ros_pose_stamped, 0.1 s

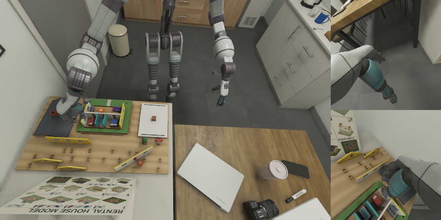R 499 -575 895, 4 10 -99, 19 -98 -9, 17, tips 21 39 153, 34 76 154, 9 77 154. L 304 390 621, -14 -9 -99, -99 -3 15, 119, tips 22 14 152, 30 -130 154, 6 -130 154. Base. Camera 964 -267 1661, -49 17 -85, 20 98 8
right_pose: {position: {x: 0.4987, y: -0.5754, z: 0.8950}, orientation: {x: -0.994, y: -0.095, z: -0.023, w: 0.050}}
right_gripper: {position: 0.0169}
right_thumb: {thumb_x: 0.0212, thumb_y: 0.0393, thumb_z: 0.1528}
right_index: {index_x: 0.0339, index_y: 0.0764, index_z: 0.1545}
right_middle: {middle_x: 0.0091, middle_y: 0.0767, middle_z: 0.1544}
left_pose: {position: {x: 0.3039, y: 0.3902, z: 0.6206}, orientation: {x: 0.717, y: -0.692, z: -0.021, w: 0.082}}
left_gripper: {position: 0.1190}
left_thumb: {thumb_x: 0.0215, thumb_y: 0.0136, thumb_z: 0.1519}
left_index: {index_x: 0.0299, index_y: -0.1296, index_z: 0.1536}
left_middle: {middle_x: 0.0058, middle_y: -0.1301, middle_z: 0.1545}
base: {forward: 0.0000, left: 0.0000, turn_left: 0.000}

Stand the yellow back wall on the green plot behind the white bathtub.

right_pose: {position: {x: 0.5184, y: -0.5780, z: 0.8913}, orientation: {x: -0.972, y: -0.209, z: -0.004, w: 0.110}}
right_gripper: {position: 0.0167}
right_thumb: {thumb_x: 0.0212, thumb_y: 0.0391, thumb_z: 0.1528}
right_index: {index_x: 0.0339, index_y: 0.0762, index_z: 0.1546}
right_middle: {middle_x: 0.0091, middle_y: 0.0763, middle_z: 0.1544}
left_pose: {position: {x: 0.3039, y: 0.3904, z: 0.6205}, orientation: {x: 0.717, y: -0.692, z: -0.020, w: 0.082}}
base: {forward: -0.0001, left: 0.0000, turn_left: 0.000}
